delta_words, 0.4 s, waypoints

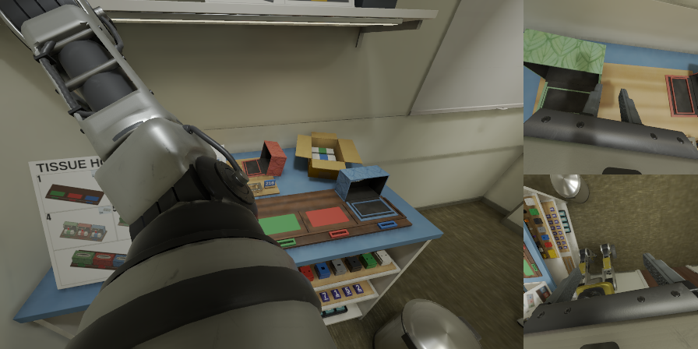R 352 47 -204, 0 100 0, 31 0 -95, 110. L -280 358 627, -2 74 67, 100 -1 4, 30. Base. Head 72 35. Camera 475, 0 58 81, 100 0 0

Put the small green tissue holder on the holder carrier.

R right 0 tipaway 0 L left 20 down 5 away 3 tipaway 1 ccw 3 tipleft 1 close 3 B500500500
